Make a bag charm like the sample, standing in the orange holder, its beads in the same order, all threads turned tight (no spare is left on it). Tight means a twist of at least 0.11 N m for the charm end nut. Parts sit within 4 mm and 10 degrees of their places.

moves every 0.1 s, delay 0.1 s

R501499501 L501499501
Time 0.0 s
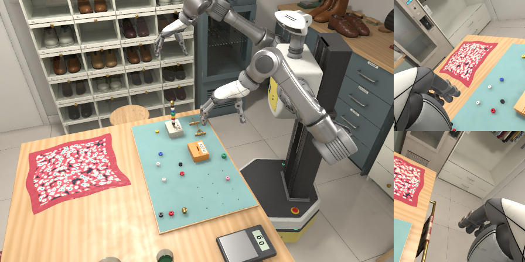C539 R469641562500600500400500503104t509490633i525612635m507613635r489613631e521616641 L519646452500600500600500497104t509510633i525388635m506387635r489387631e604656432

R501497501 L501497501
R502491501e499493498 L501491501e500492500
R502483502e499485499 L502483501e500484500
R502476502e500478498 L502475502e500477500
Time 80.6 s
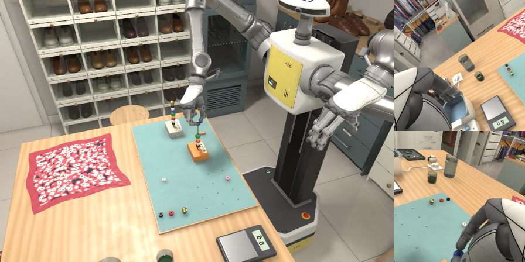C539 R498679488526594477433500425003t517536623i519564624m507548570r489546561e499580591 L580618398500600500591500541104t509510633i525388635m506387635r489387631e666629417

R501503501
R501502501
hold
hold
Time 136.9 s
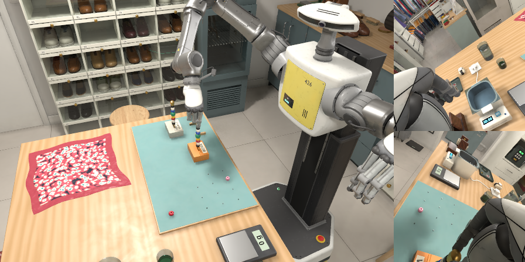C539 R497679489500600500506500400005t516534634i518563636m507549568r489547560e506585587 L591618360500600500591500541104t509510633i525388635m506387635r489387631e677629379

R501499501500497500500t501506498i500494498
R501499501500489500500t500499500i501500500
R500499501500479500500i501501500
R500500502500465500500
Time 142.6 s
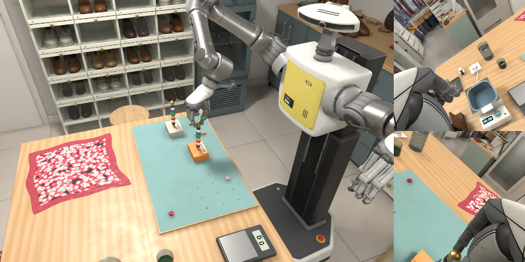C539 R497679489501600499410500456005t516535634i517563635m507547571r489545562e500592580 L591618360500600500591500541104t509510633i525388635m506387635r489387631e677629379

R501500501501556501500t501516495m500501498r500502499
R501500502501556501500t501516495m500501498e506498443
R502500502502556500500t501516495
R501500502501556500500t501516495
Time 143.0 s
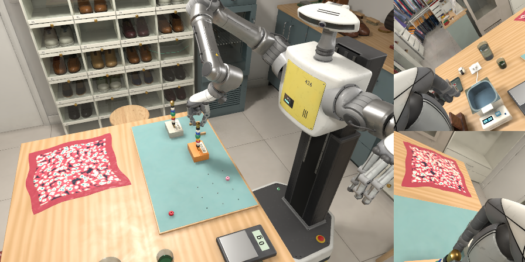C539 R497679489500600499406500534005t516535634i517563635m507549568r489547560e503588557 L591618360500600500591500541104t509510633i525388635m506387635r489387631e677629379

R501500502501556500500t501516495
R501500502501555499500t501516495e498515472
R502500501501555499500t501516495
R502500501500556500500t501516495
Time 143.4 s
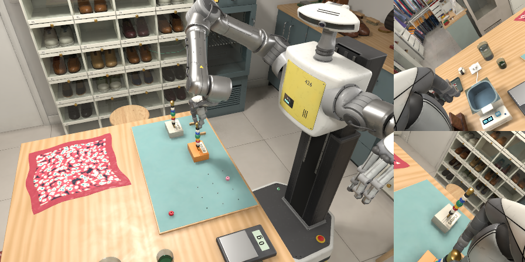C539 R497679489500600500459500591005t516535634i517563635m507549567r489547560e503593543 L591618360500600500591500541104t509510633i525388635m506387635r489387631e677629379

R501500501500556500500t501516495
R501500502500555499500t501516495e490519502
R501500502499555499500t501516495
R501499501499556499500t501516495
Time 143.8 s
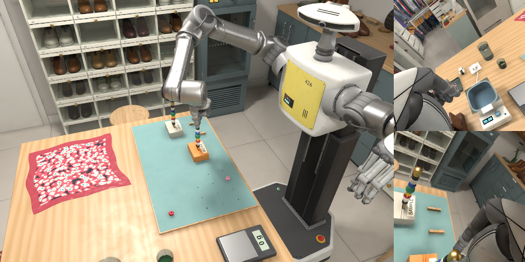C539 R498679489499600501536500593005t516535634i517563635m507549567r489547560e500600541 L591618360500600500591500541104t509510633i525388635m506387635r489387631e677629379

R500500501499556499500t501516495e489511524
R500500501499556499500t501516495
R500500501499556499500t501516495
R500499501499556499500t501516495e494500542
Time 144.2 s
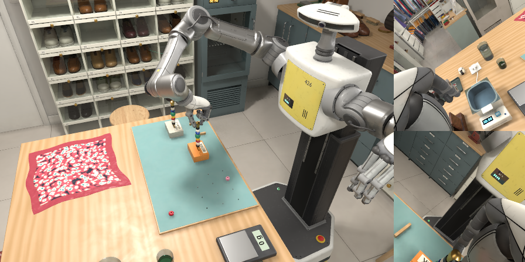C539 R498679489499600501592500539005t516535634i517563635m507549567r489547560e495604551 L591618360500600500591500541104t509510633i525388635m506387635r489387631e677629379

R500499502499555500500t501516495
R500499502498556500500t501516495
R500500501498556500500t501516495e507489549
R500500501498556500500t501516495
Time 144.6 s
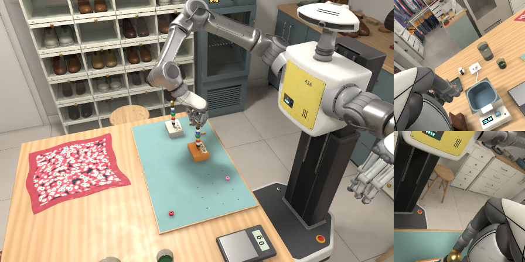C539 R498679489500600501592501461005t516535634i517563635m507549567r489547560e494602569 L591618360500600500591500541104t509510633i525388635m506387635r489387631e677629379

R500499501499556500500t501516495
R500499502499556500500t501516495
R500499502498551501500t501516495
R500499502498540501500t501516495
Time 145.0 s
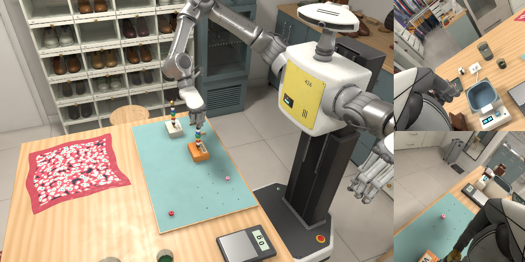C539 R497679488501600502537501407005t516535634i517563635m507549567r489547560e500593585 L591618360500600500591500541104t509510633i525388635m506387635r489387631e677629379

R500499502498526501500t501516495
R500499501499512501500t501516495
Rt501514496i502487496
Rt500509497i501492497
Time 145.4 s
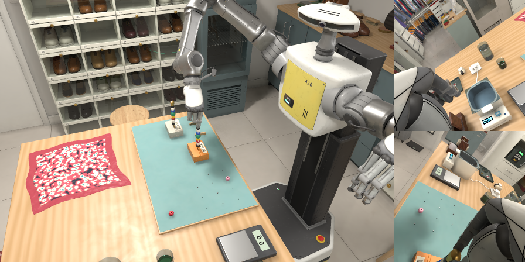C539 R497679488500600500506500400005t516535634i517563635m507549567r489547560e507585586 L591618360500600500591500541104t509510633i525388635m506387635r489387631e677629379

Rt500507498i501494498
Rt500507498m500500501
Rt501507498r500499501
Rt500504499i500496499r500500501
Rt500501500i500499500m500500499r500501500
R501499502500496500500t500499500i500501500r500501499
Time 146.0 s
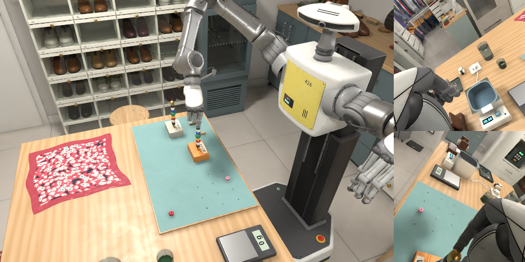C539 R497679488500600500506500400006t516534634i517564636m507549568r489546561e507584586 L591618360500600500591500541104t509510633i525388635m506387635r489387631e677629379

R501499502500487500500
R501500501500474500500t500499500i500501500
R500500501500460500500t500499500
R500500502500450500500t499496500i499504500e477532481
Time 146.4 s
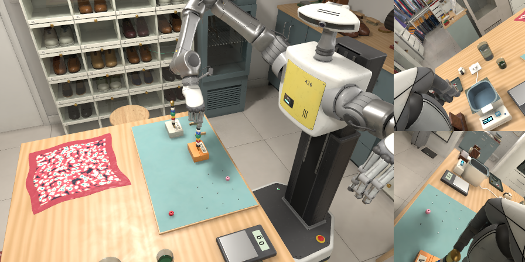C539 R498679488500600500525500403008t516533634i517566636m508549567r489547560e504589587 L591618360500600500591500541104t509510633i525388635m506387635r489387631e677629379

R500500501500445499500i499506500m500501504r500498504
R501499501500445499500t500498500m500499505r500497507
R501499501500445500500m499498509r500497507
R501500501501444500500m499499504r500499506e493512447
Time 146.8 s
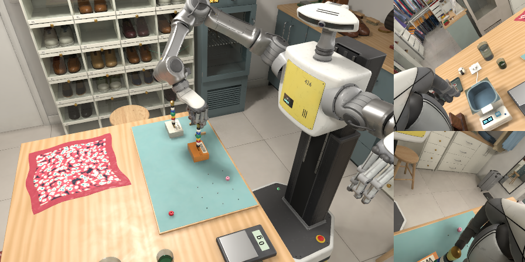C539 R497679489500600499584500446015t515529634i516571636m508549570r489545564e495601577 L591618360500600500591500541104t509510633i525388635m506387635r489387631e677629379

R501500501501444500500m499498505r500499504
R501499501501444500500m500499504r500500503
R501499501501444500500
R501500501501444501500r500500501e508499455
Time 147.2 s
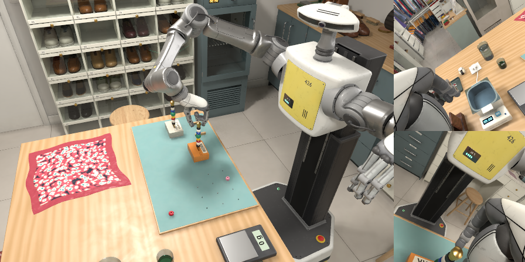C539 R497679489500600499598500522013t515530634i516572636m507545577r489543570e494605558 L591618360500600500591500541104t509510633i525388635m506387635r489387631e677629379

R501500501501444501500m500501501
R501499501501445501500m500501501
R501499501501445501500m500501501e513487475
R501499501501444502500m500501501e518477480
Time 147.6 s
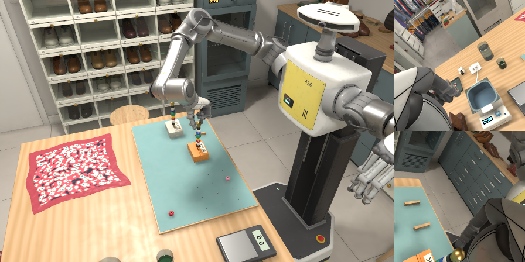C539 R497679489501600499553500585014t515530634i516572636m507546579r489543571e497604544 L591618360500600500591500541104t509510633i525388635m506387635r489387631e677629379

R501498502501444502500e520471487
R501498502500444501500
R501498502500444501500e510478506
R500499502500444501500
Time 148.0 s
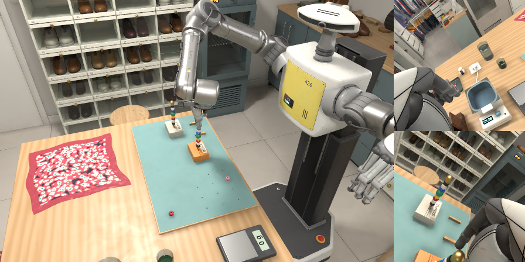C539 R497679489501600500476500597014t515530634i516572636m507547580r489543571e503594540 L591618360500600500591500541104t509510633i525388635m506387635r489387631e676629379

R501499501500445501500
R501499501500445500500
R501499501499445500500
R501499502499445500500
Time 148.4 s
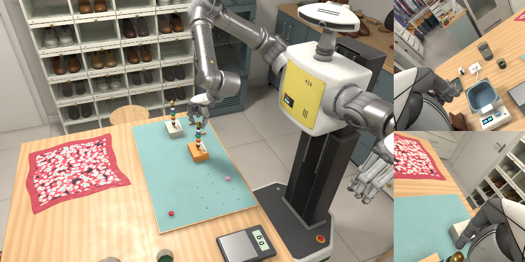C539 R497679489500600501413500550014t515530634i516572636m507547580r489543571e504588549 L591618360500600500591500541104t509510633i525388635m506387635r489387631e677628379

R501499502499445500500
R501499502499445500500
R501499502499445500500
R501499502499446500500e496518556
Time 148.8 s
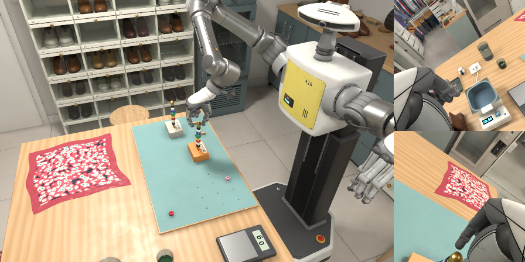C539 R497679489500600501404500473014t515530634i516572636m507547580r489543571e501589570 L591618360500600500591500541104t509510633i525388635m506387635r489387631e677628379

R501500502499449499500
R501500502499454499500
R500499501498462499500
R499498501498472499500
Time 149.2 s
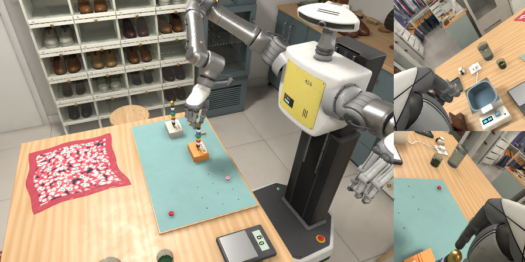C539 R498679489499600502447501415014t515530634i516572636m507547580r489543571e499597590 L591618360500600500591500541104t509510633i525388635m506387635r489387631e677629379

R499499501498484499500
hold
R500500501499499499500
R501499501
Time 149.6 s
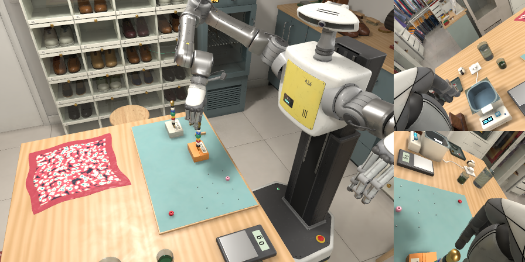C539 R497679489499600500471500404014t515530634i516572636m507547580r489543571e498603596 L591618360500600500591500541104t509510633i525388635m506387635r489387631e677629379

hold
hold
hold
R502499502
R504499503
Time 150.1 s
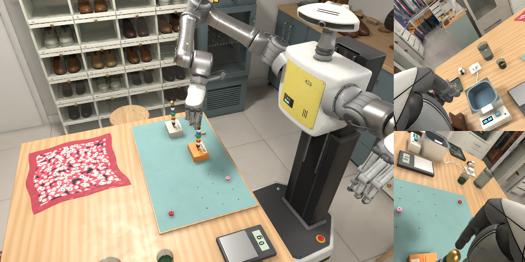C539 R497679489500600500471500404014t515530634i516572636m507547580r489543571e498604596 L591618360500600500591500541104t509510633i525388635m506387635r489387631e677629379

R504499503
hold
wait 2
Rt501503500i501494499
Rt501505500i501493499
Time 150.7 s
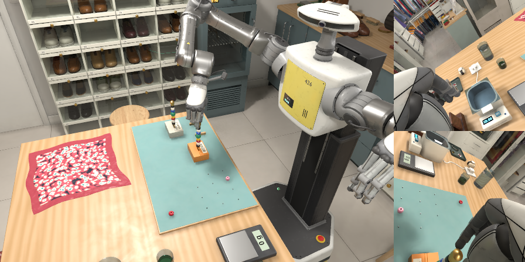C539 R498679489500600500471500404014t515530634i516572636m507547580r489543571e498603596 L591618360500600500591500541104t509510633i525388635m506387635r489387631e677629379

Ri501494500
Rt500504500i500496500
Rt501504500i500501500
Rt500503499i500496499
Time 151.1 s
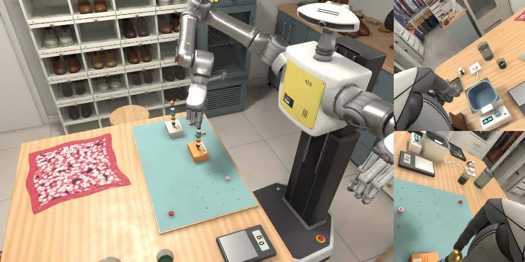C539 R498679489500600500471500404006t516534634i517566636m507547580r489543571e498603596 L591618360500600500591500541104t509510633i525388635m506387635r489387631e677629379

Rt500508497i501490497m500500497r500500498
Rt501513495i503483494r500500497
R501500501500505500500t501514496m500500496r500500497e502492495
R501500501500514500500t501515496m500500497r500500497
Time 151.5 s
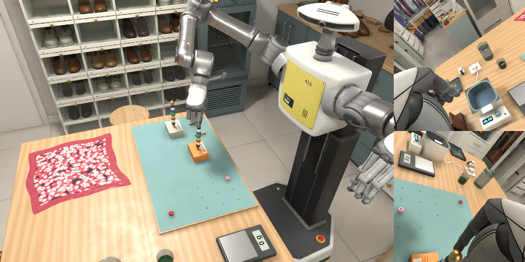C539 R498679489500600500471500404005t516535634i517564635m507547577r489543569e498604596 L591618360500600500591500541104t509510633i525388635m506387635r489387631e677629379

R502500501501526500500t501515496m500500497r500500497
R501500501501537500500t501515495m500500497r500500497
R500499501500545500500t501515495m500500497r500501497
R499499501500551501500t501515495m500500497r500501497e504477451
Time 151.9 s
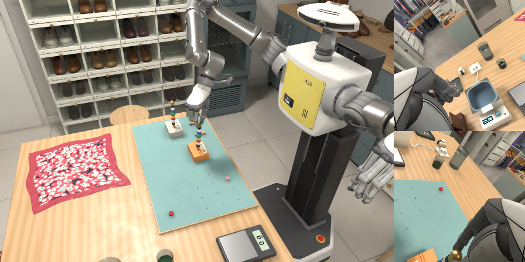C539 R498679489501600500435501424004t516535634i518564635m507547573r489543565e500595589 L591618360500600500591500541104t509510633i525388635m506387635r489387631e677629379

R499499501500555501500t501515495m500500497r500501497
R500499501501556501500t501515495m500500497r500501497e506485436
R501500501501556501500t501515495m500500497
R501500501501556501500t501515496i501487496m500501498r500501499
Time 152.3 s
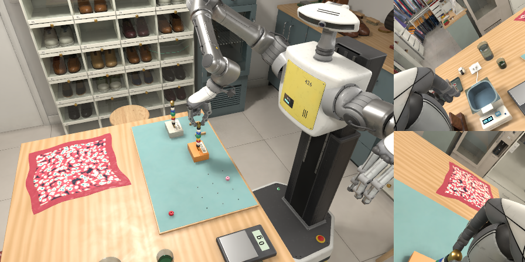C539 R498679489501600499400501491004t516535634i518564635m507547570r489545561e502587569 L591618360500600500591500541104t509510633i525388635m506387635r489387631e677629379

R500499501501556500500t501515496r500502499e505504448
R500500501501556500500t501515495m500501499
R501500501501556500500t501515495i502486495
R501500502501555500500t501514495
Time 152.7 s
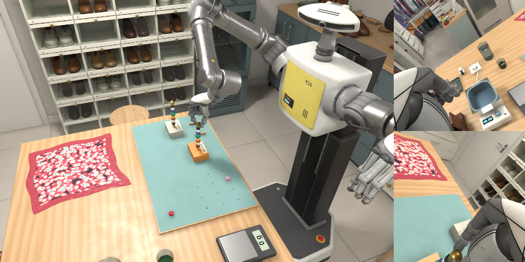C539 R498679489500600499424500565005t516536634i517565635m507548568r489547560e504588549 L591618360500600500591500541104t509510633i525388635m506387635r489387631e677629379

R500500502501556499500t501514496e496518478
R500500501501556499500t501514496
R501500501500556499500t501514495
R501500502500555500500t501515495
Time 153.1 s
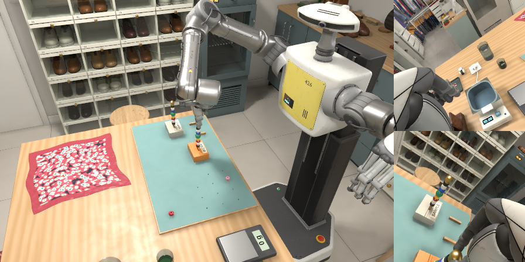C539 R498679489500600501494499600005t516535634i517564635m507549568r489547560e503595540 L591618360500600500591500541104t509510633i525388635m506387635r489387631e677629379

R500500502500555500500t501515495e489516508
R500500502499555499500t501514496
R500500502499555499500t501514496
R500499502499556499500t501514496e489508530
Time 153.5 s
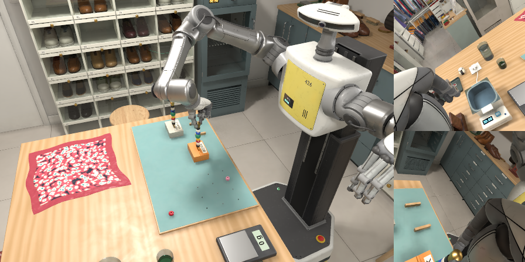C539 R498679489499600501567500574005t516535634i517564635m507549568r489547560e498601543 L591618360500600500591500541104t509510633i525388635m506387635r489387631e677629379

R500500502499556500500t501515495
R500500502499555500500t501515495
R500499502499556500500t501515495e497496546
R500499502498556499500t501514496
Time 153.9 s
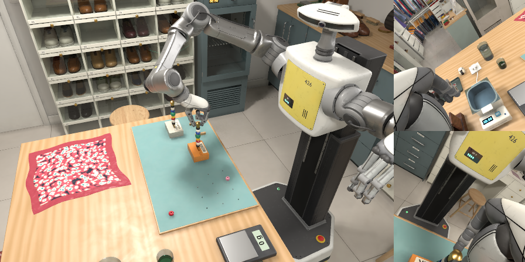C539 R498679489499600502600501504005t516536634i517564635m507549568r489547560e495602558 L591618360500600500591500541104t509510633i525388635m506387635r489387631e677629379

R501500502498556500500t501514496
R501500502498555500500t501514496e511486545
R501499501498555500500t501515495
R500499501499556500500t501515495
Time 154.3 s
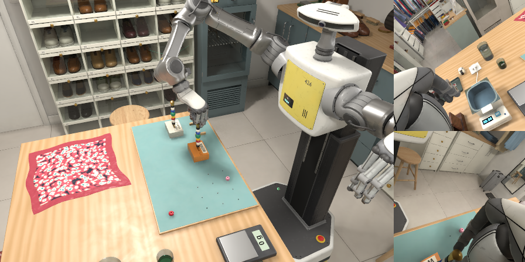C539 R498679489500600501573501431005t516535634i517564635m507549568r489547560e497597577 L591618360500600500591500541104t509510633i525388635m506387635r489387631e677629379

R500499501499553501500t501515495
R501499502498542501500t501514496
R501499502498529501500t501514496
R500499502499515501500t501514496
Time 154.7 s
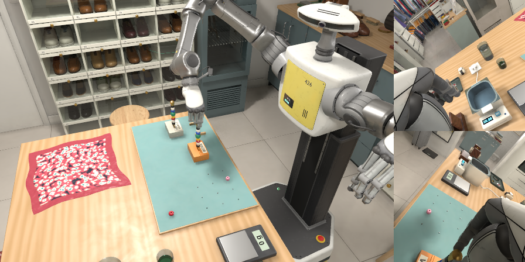C539 R498679489501600500514500401005t516535634i517564635m507549568r489547560e505586586 L591618360500600500591500541104t509510633i525388635m506387635r489387631e677629379

Rt501515495
Rt501515495
Rt501515495
Rt501515495
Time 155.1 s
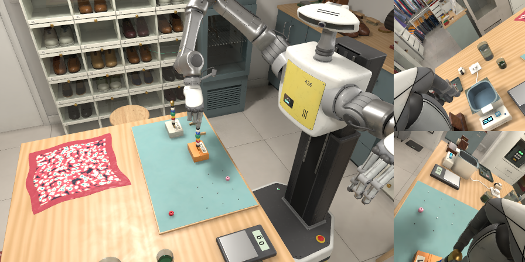C539 R497679489500600500506500400005t516535634i517564635m507549568r489547560e508583586 L591618360500600500591500541104t509510633i525388635m506387635r489387631e676629379

Rt501510497i502490497
Rt500503499i500497499
R501500501500497500500t500499500i500501500
R501500501500488500500
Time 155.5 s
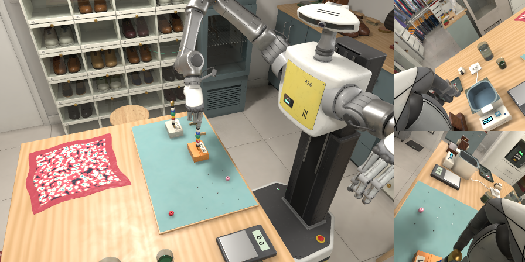C539 R497679489500600500506500400006t516535634i517565635m507549568r489547560e508583586 L591618360500600500591500541104t509510633i525388635m506387635r489387631e677629379

R500499501500477500500t500499500i500501500
R500499501500462500500
R500500502500450500500t499497500i499503500
R500500502500443499500e478529469
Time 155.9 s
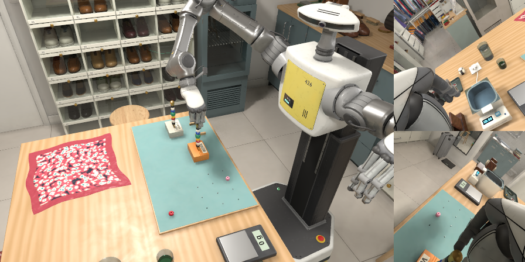C539 R498679489500600500546500411008t516533634i517567635m507549568r489547560e502591586 L591618360500600500591500541104t509510633i525388635m506387635r489387631e677629379

R501500501500442499500
R502499500500442499500i500502500m500500502r500499503
R502499500500441500500i500502500r500498505
R501499501501441500500t500499500m500499507r500499506e497510444
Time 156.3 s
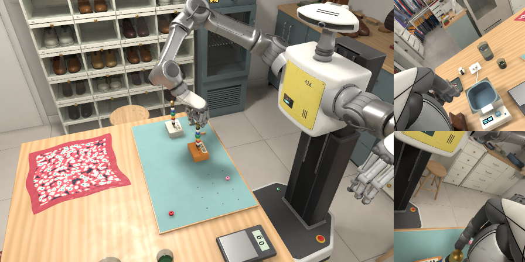C539 R497679489500600499596500473012t515531634i516570635m507548568r489546562e495601572 L591618360500600500591500541104t509510633i525388635m506387635r489387631e677629379

R501500501501442500500i500501500m500499504r500499506
R501499501501442501500m499499508r500499505
R501499501501442501500r500498504e509498455
R501499501501441501500m499500506r500499503
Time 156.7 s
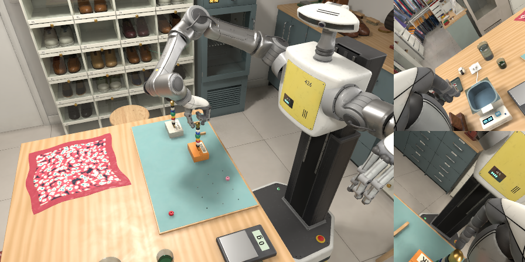C539 R497679489501600499585500553013t515530634i516572635m507547576r489545569e495604553 L591618360500600500591500541104t509510633i525388635m506387635r489387631e677629379

R501499501501441501500m500500502
R501499501501442501500m500500502r500500501e514486477
R501498501501442501500
R501499501500442501500
